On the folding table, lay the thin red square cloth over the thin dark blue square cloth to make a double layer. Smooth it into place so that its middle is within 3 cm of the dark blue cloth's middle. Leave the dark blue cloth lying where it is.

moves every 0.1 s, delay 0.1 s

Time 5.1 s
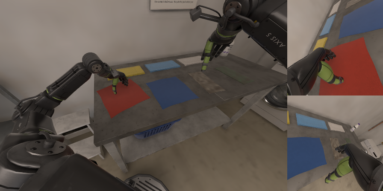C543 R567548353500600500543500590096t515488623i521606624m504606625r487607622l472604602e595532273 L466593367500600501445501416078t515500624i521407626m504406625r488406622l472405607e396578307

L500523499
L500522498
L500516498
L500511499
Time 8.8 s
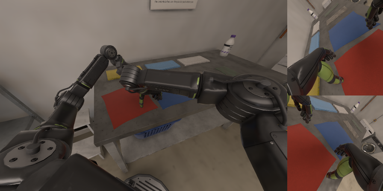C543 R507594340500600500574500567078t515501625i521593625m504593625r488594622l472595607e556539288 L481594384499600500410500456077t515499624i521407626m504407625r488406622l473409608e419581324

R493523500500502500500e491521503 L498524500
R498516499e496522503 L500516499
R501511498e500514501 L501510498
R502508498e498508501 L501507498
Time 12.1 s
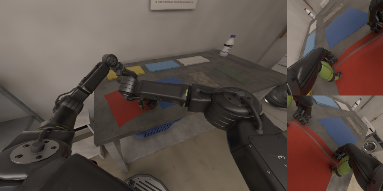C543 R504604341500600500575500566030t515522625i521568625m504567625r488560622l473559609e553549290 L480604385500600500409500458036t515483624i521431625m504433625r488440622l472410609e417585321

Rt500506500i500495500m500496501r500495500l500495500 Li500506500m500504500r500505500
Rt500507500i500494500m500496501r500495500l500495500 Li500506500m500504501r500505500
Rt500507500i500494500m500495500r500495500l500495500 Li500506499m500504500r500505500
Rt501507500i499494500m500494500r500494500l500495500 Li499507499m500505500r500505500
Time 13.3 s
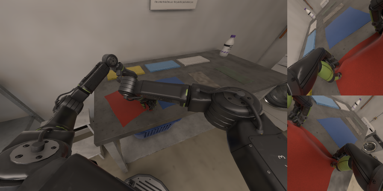C543 R504604341500600500575500566002t515536626i522556627m504551626r487548622l472549609e553548290 L480604385500600500409500458020t515484624i522448626m504451625r488453622l472410609e418585322

Rt504535484i498480491m500492495 Lt501487499i499506498m500502499
Rt506545475i497475488m501489493 Lt502471494i498512494m500504497l500501500
Lt504459486i497519490m501508495
Lt504464485i498518490m501509495l500502501
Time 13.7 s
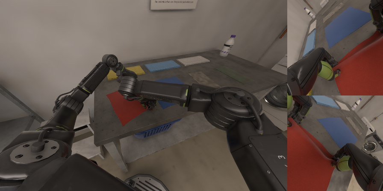C543 R504604341500600500575500566000t515539625i521552626m505551625r488547622l472549609e553549289 L480604385500600500409500458001t516471623i520456623m504455623r488453622l472411609e418585321

Rt506542476 Ll500503501
R501502499 L500499499t504465485
R501493499 L500491499t504465484l501501500
R501483499 L501481499t504464483
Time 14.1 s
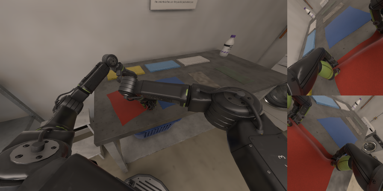C543 R504604341500600500575501566000t515539625i522552626m507552626r488547622l472549609e553548289 L480604385499600500409499458000t516470623i521455624m505454624r488453622l472414610e417585321

R501473498 L501471499i497519489
R500470497 L501469498
R500480498 L500479498l500501500
Lt504464483
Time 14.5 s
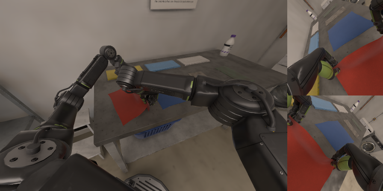C543 R504593341500600500575500566000t516540625i522552626m507552626r488547622l472549609e554543288 L480593384499600500409500458000t516469623i521454624m505454625r488453622l473413610e419581324

R500499499
Lm501511494
hold
R501498498
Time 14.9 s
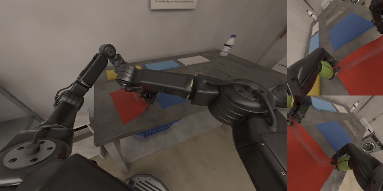C543 R504593341500600499575501566000t515540625i522552626m507552626r488547622l472549609e553542288 L480592384499600500409499458000t516468623i521454624m503453625r488453622l473414610e419580324

R502498498 L501498498
R502498497 L502498498
hold
Lm503511493
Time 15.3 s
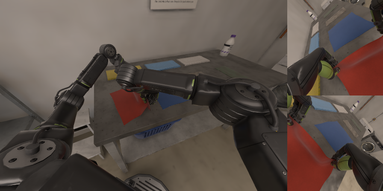C543 R505593340500600500575501566000t515540625i522552626m507552626r488547622l472549609e554542288 L480592384499600500409499458000t517467623i522453625m502453626r488453622l473414610e419580324

R500499499
hold
hold
hold
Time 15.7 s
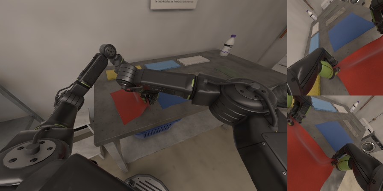C543 R505593340500600500575501566000t515540625i522552626m507552626r488547622l472549609e554542288 L480592384499600500409499458000t517466623i522453625m504452626r488453622l473414610e419580324

hold
hold
hold
hold
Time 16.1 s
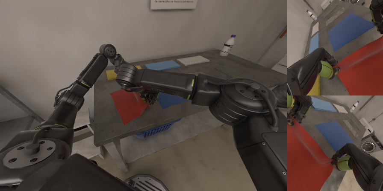C543 R505593340500600500575501566000t515540625i522552626m507552626r488547622l472549609e554542288 L480592384499600500409499458000t517466623i522452625m504452626r488453622l473414610e419580324

hold
hold
hold
hold
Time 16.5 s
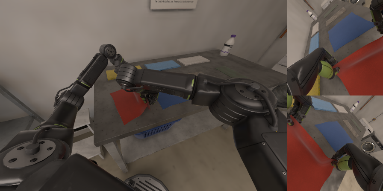C543 R505593340500600500575501566000t515540625i522552626m507552626r488547622l472549609e554542288 L480592384499600500409499458000t517466623i522452625m504452626r488453622l473414610e419580324

hold
hold
hold
hold
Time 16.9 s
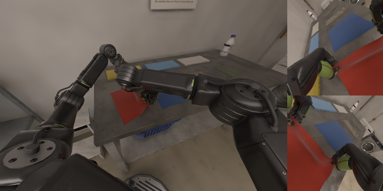C543 R505593340500600500575501566000t515540625i522552626m507552626r488547622l472549609e554542288 L480592384499600500409499458000t517466623i522452625m504452626r488453622l473414610e419580324

hold
hold
hold
hold
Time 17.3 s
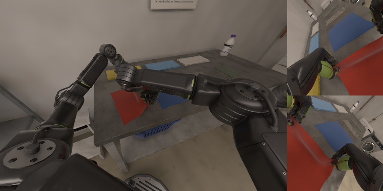C543 R505593340500600500575501566000t515540625i522552626m507552626r488547622l472549609e554542288 L480592384499600500409499458000t517466623i522452625m504452626r488453622l473414610e419580324

hold
hold
hold
hold
